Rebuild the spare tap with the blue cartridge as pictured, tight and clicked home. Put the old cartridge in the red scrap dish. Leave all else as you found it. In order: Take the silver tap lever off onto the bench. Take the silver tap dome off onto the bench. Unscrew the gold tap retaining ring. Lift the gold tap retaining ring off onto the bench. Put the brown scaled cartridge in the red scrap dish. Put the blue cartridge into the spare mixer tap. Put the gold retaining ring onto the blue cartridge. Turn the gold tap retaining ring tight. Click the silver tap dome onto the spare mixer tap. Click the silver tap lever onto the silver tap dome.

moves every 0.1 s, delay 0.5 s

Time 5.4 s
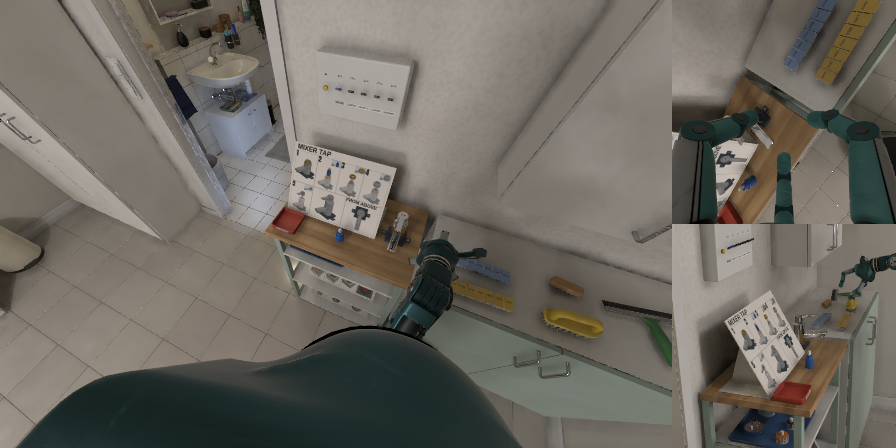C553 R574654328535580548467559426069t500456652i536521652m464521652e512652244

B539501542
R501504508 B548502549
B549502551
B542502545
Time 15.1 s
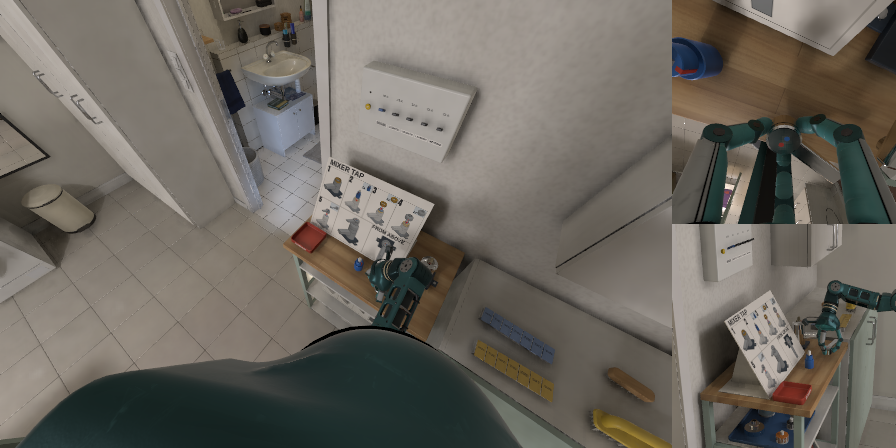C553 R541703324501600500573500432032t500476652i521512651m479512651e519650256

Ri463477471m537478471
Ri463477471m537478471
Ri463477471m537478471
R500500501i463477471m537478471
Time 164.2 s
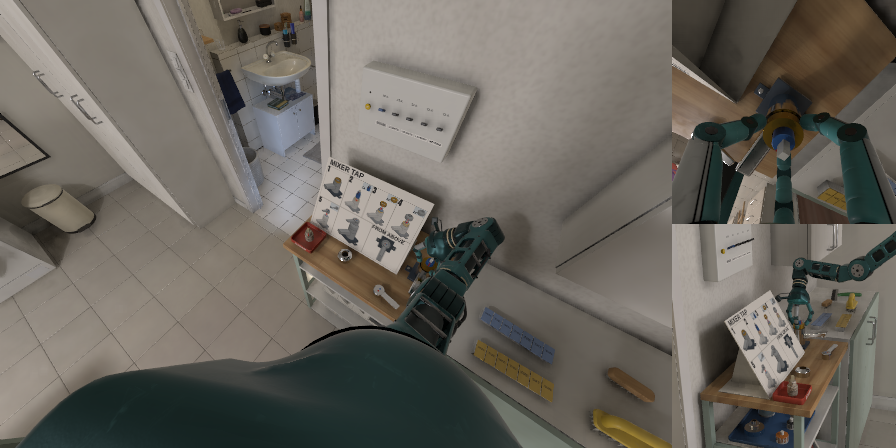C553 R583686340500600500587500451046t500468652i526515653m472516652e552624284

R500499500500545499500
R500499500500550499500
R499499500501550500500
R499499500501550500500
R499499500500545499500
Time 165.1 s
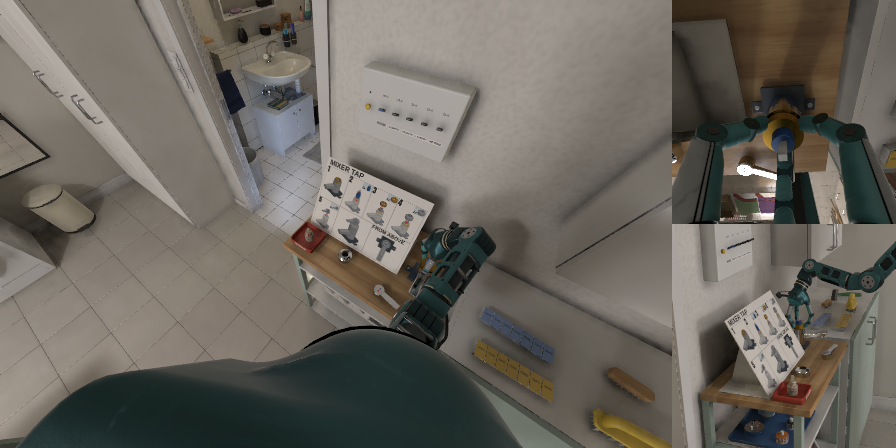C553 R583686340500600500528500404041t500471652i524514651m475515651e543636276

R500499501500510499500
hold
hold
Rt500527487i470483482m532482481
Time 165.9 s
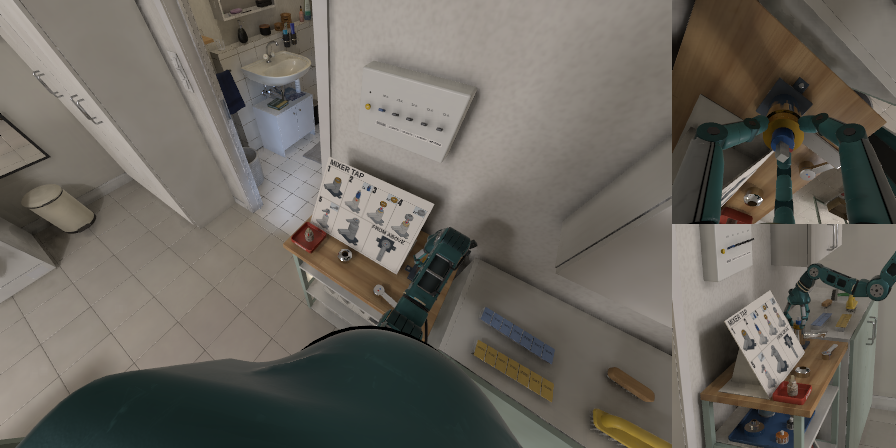C553 R583686340500600501453501412041t500471652i524514651m475515651e535641273

R500501501500482500500t500498500i501500499m499501499
R500501500499467500500t500495500i504502499m497502500
R500500499499453501500i505503500m496502501
R500500499500446501500
R500500500501448501500t500499501i502501501
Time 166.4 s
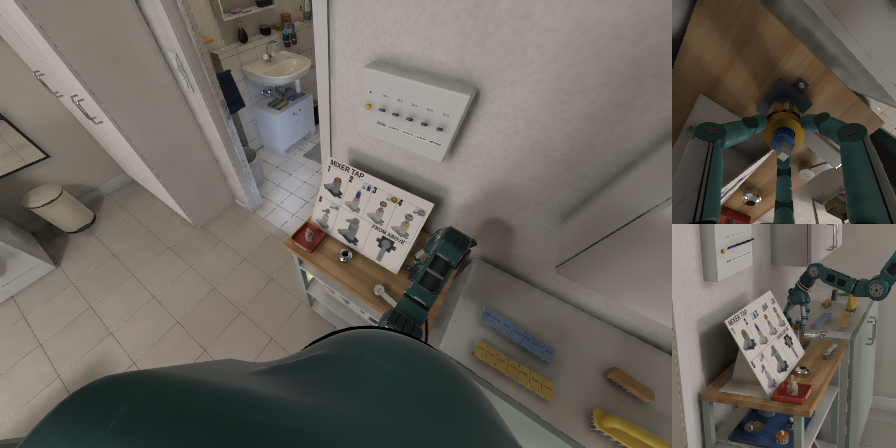C553 R583685340500600500456500410046t500469652i527515653m473516652e535640273

R500500501501467501500t500499501
R500499500500488500500
hold
hold
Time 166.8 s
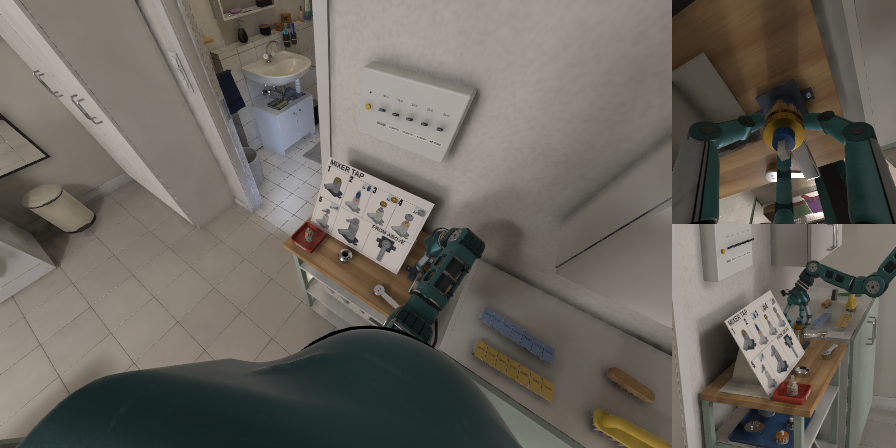C553 R583686340500600499509499400054t500464652i531518652m469518652e540638274

R500500500
hold
Rt500506500i495497500m505497500
hold
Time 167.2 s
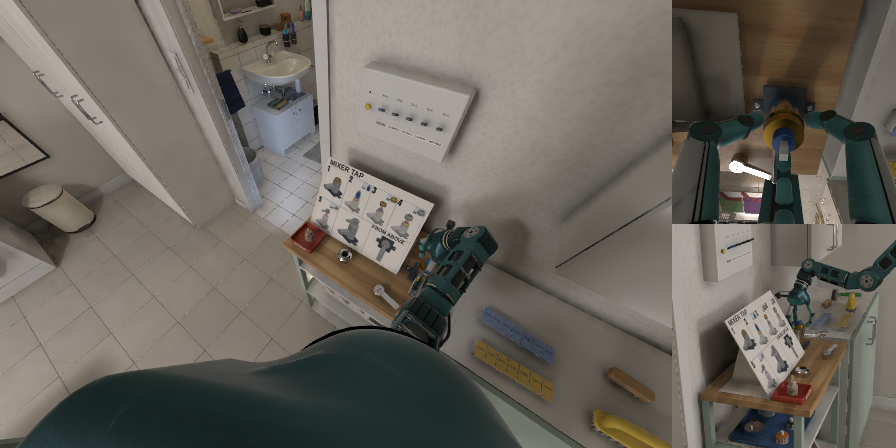C553 R583686340500600500548500412057t500463653i532518653m468518653e545633277

R500500500t500506500i495497500
Rt500506500i495497500m505497500
Rt500501500i495497500m501500500
Rt500507498i492495497m509495497
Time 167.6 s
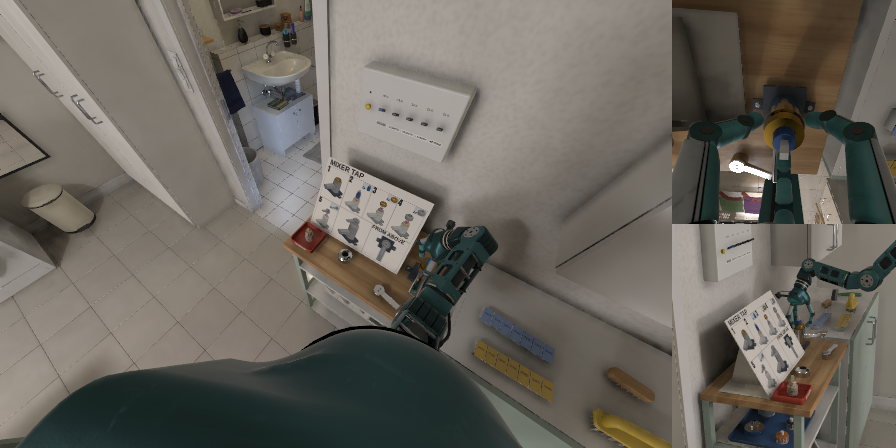C553 R583686340500600500547500412056t500463653i532518653m469518653e546633277

Rt500521491i476486487m525486487
Rt500532483i463479474m538478474
R500500500500508500500t500535480i460477470m541476470
R500499499500523500500
R500499499500534500500t500533482
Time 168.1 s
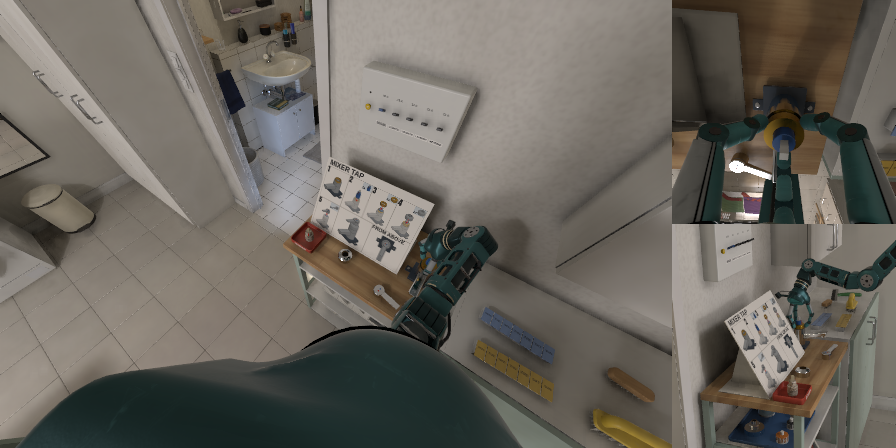C553 R583685340500600500547500412045t500470653i526515653m472516653e546633277

R500499499500537500500
R500499499500535500500
R500499499500532500500
R499499500500529499500
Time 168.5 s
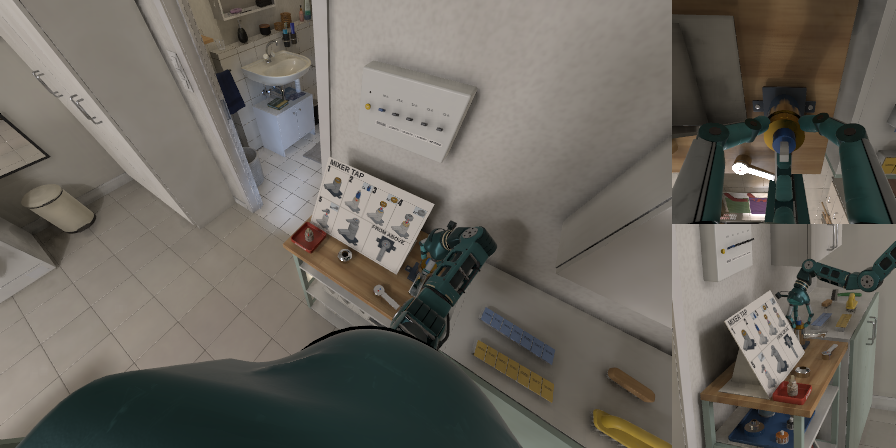C553 R583686340500600500539500408041t500472652i525514652m474515652e545634277

R499499500500529499500
R499499500501522500500
R499499500500511500500
hold
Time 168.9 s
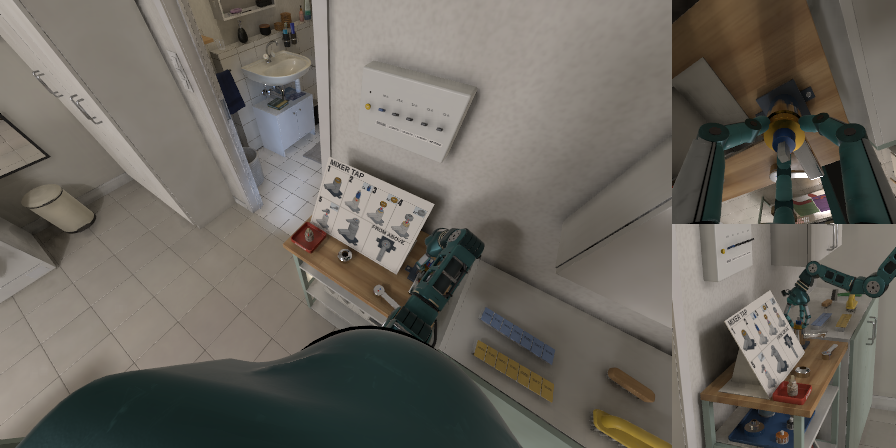C553 R583686340499600500488500401041t500472652i525514652m474515652e539638273

R500499500500502500500
hold
Rt500518493i477487489m522487489
Rt500501500i499500500m501500500
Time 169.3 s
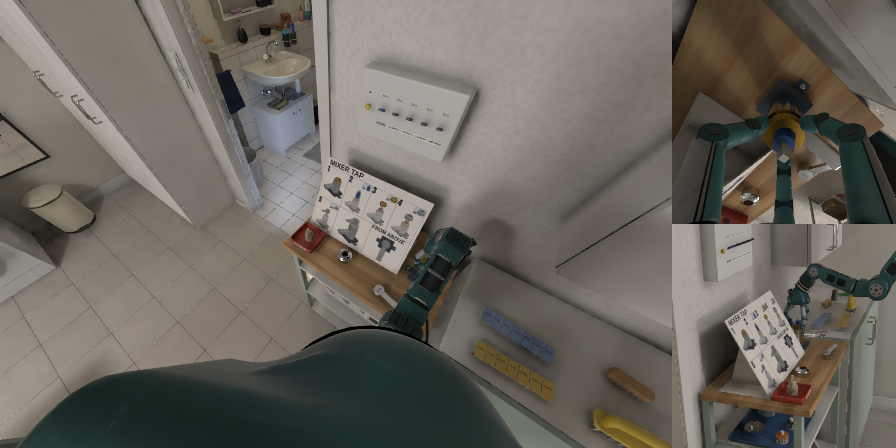C553 R583686340500600500455500411041t500472652i525514652m475515652e535640273

Rt500499500i501500500m499500500
R500499500500501500500t500499500i501500500m499501500
R500500500500496500500t500499500i501500500m499501500
R500500500500489500500t500498499i501501499m499501499
R500500499500481500500t500494500i504502500m496502500
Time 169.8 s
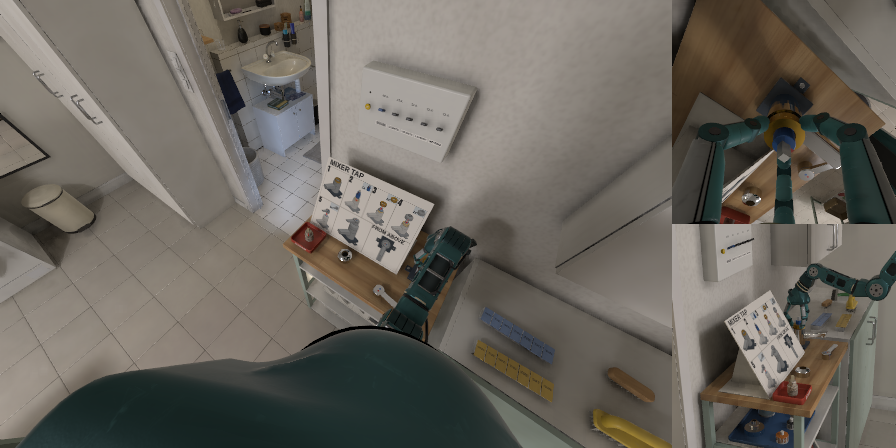C553 R583686340500600500455500411042t500472652i526515652m474515652e535640273

R500500499500474500500i504502500
R500500500500477500500
R501500501500488500500
hold
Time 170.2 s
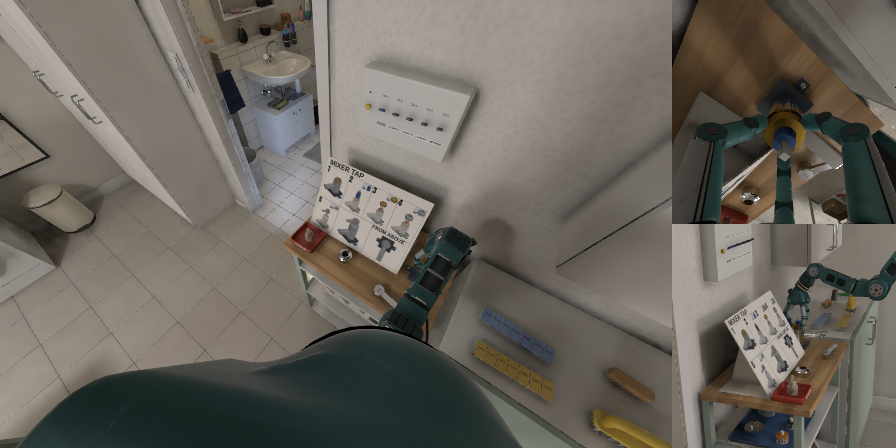C553 R583686340500600500459500409047t500469652i528516653m472516652e535640273

hold
hold
hold
hold
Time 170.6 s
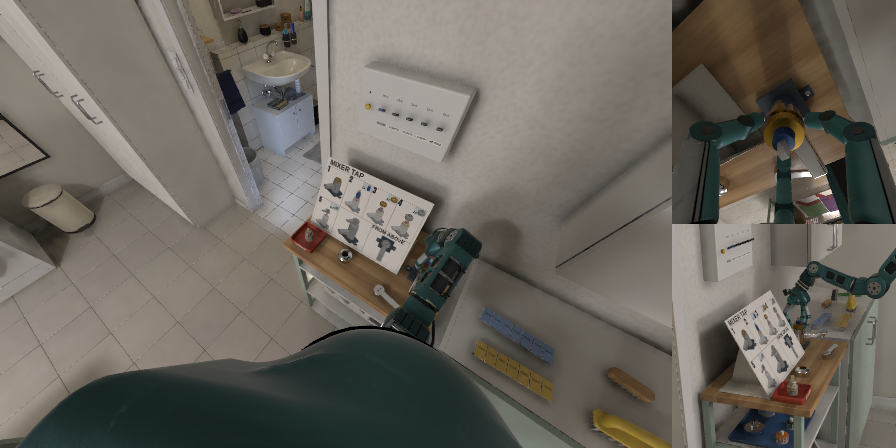C553 R583685340500600500489500401056t500464652i532518652m469518652e538639273

R499500499
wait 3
Rt500505500i496498500m504498500
hold
Rt500505500i496498500m504498500
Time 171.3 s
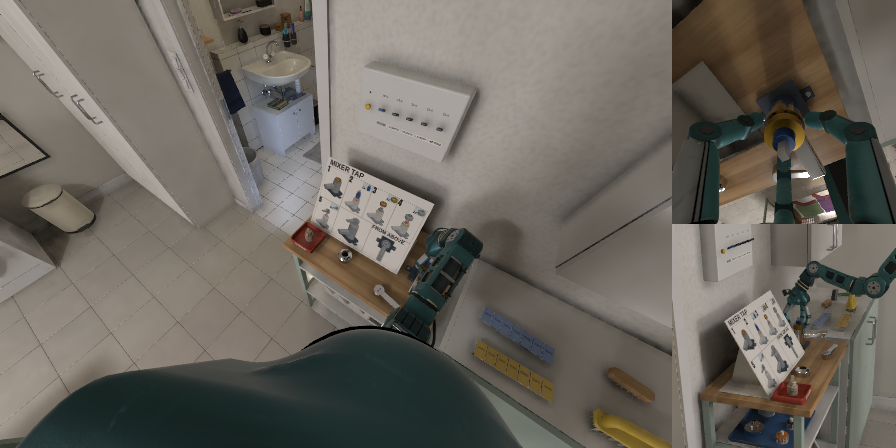C553 R583686340500600500490500401056t500464652i532518652m469518652e538639273

Rt500505500i496498500m504498500
Rt500501500i496498500m504498500
Ri496498500m500500501
Rt500508497i491495497m509495497
Rt500522491i476486487m525486487
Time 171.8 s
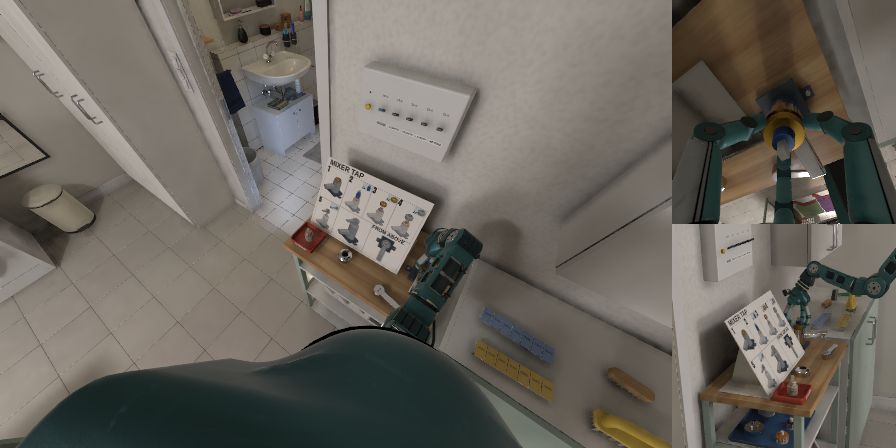C553 R583686340500600500490500401049t500468652i529517652m472516652e538639273

Rt500533483i463479475m538478474
Rt500535481i461477471m540477471
R500499500500512500500
R500499500500532500500i461477472
R500499500500535500500
R499499501501520500500i463478474
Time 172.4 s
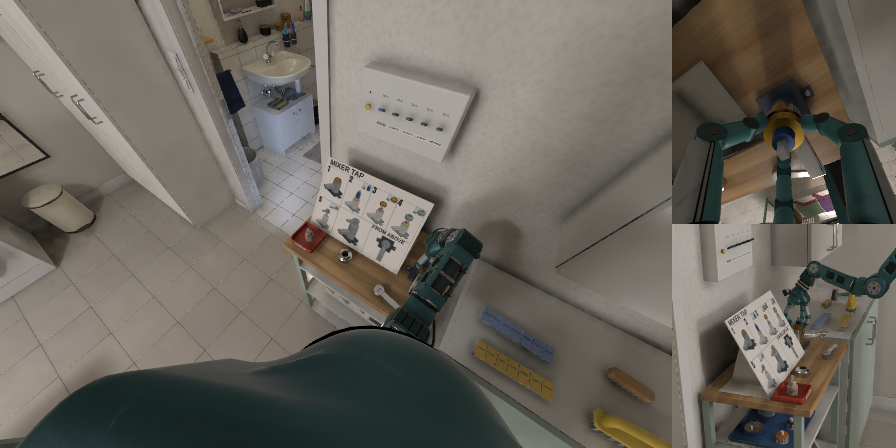C553 R583686340500600500490500401042t500470652i525515652m474515652e538639273

hold
hold
R500499501500503500500t500527488i470482482m531481481
Rt500509497i489493496m512493496
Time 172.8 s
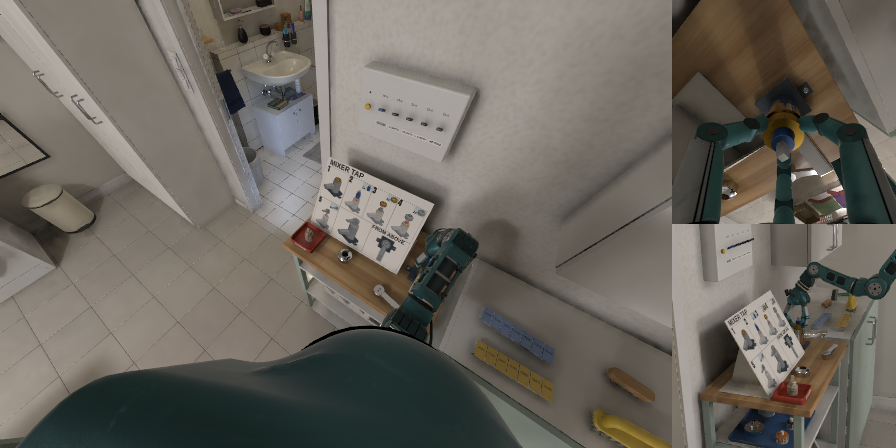C553 R583686340500600500470500405041t500471652i524514651m475514652e536640273

Rt500499500i500500501m500500501
R499500501t500499500i501500500m499500500
Rt500498500i501500499
Rt500498500i501500499m499500499
Rt500494500i504502500m495503500
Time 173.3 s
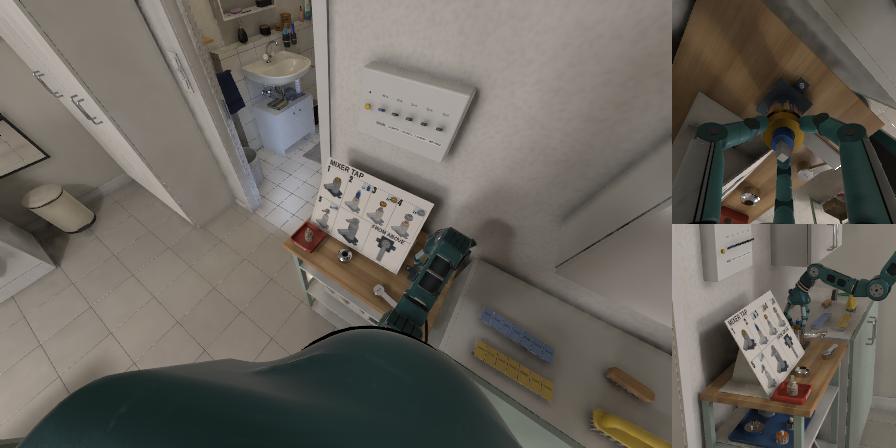C553 R583686340500600500456500410041t500471652i524514651m475515652e535641273

Rt500489500i510506500m489506500
Rt500484500i515509500m486508500
Rt500482500i516509500m485509500
Rt500486500i513508500m487508500
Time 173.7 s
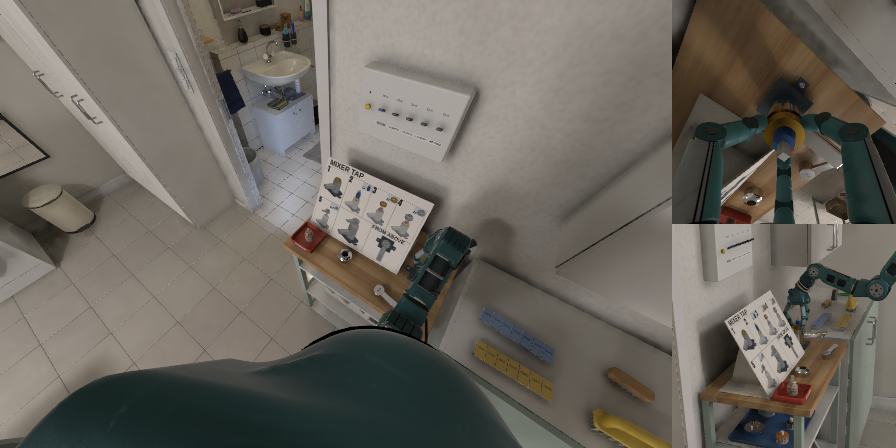C553 R583686340500600501454500411046t500469652i527516652m473516653e535641273

hold
hold
hold
Rt500499500
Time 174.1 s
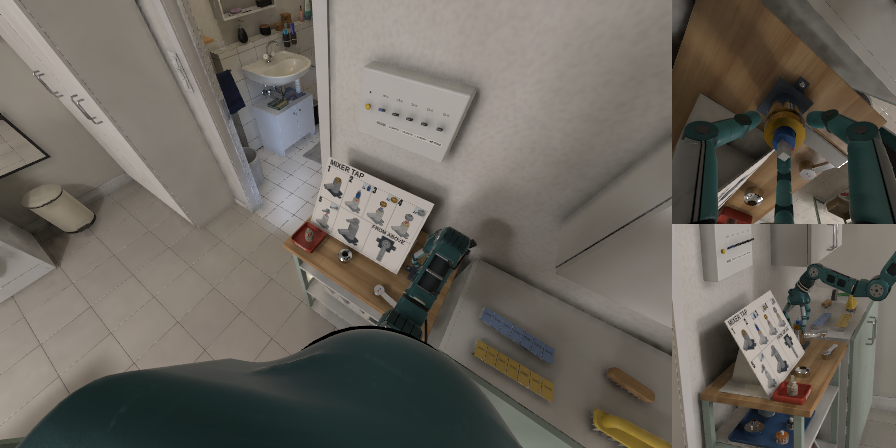C553 R583686340500600501453501412068t500457652i536521652m464521652e535641273

hold
hold
R500498500
R500496500
